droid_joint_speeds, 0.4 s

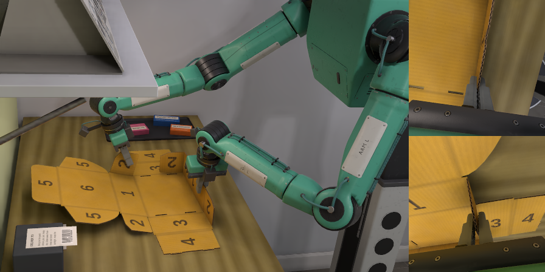R joints 49 11 -43 46 44 -104 17, 650 -200 59, -37 -2 -93, 7 -100 0, 7. L joints 19 12 -48 98 34 -88 145, 458 -22 58, 1 -31 -95, -100 -7 1, 2. Torso joints 867. Base. Camera 822 1290 862, -24 -87 -42, -97 22 9

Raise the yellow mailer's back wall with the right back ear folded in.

[-0.08, 0.05, 0.02, 0.17, 0.01, -0.06, 0.06, 0.96, -0.01, 0.00, 0.00, -0.03, -0.01, 0.03, -0.02, 0.97, 0.000, 0.000, 0.000, 0.000]
